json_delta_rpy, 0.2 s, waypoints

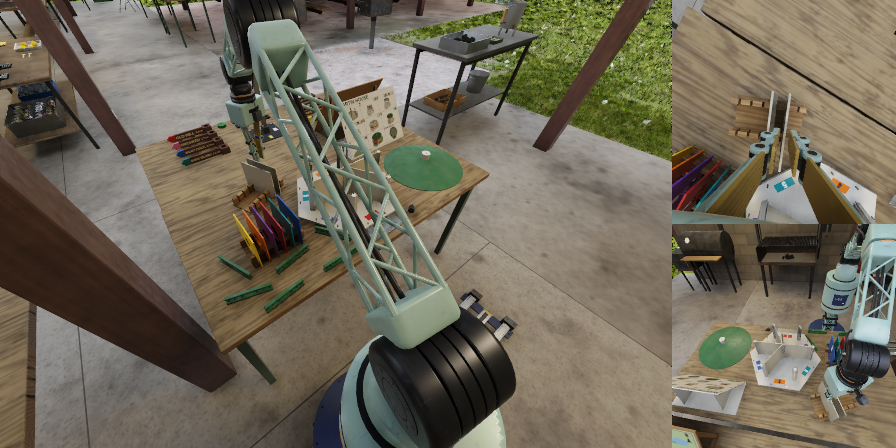R 1038 -164 202, 0 0 -100, 39 -92 0, 18. Base. Camera 43 162 848, 53 -40 -74, -61 -80 0

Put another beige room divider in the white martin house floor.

{"arm": {"position": {"x": 0.5, "y": -1.1, "z": -40.5}, "rotation": {"roll": 0.1, "pitch": -0.4, "yaw": -0.4}}}
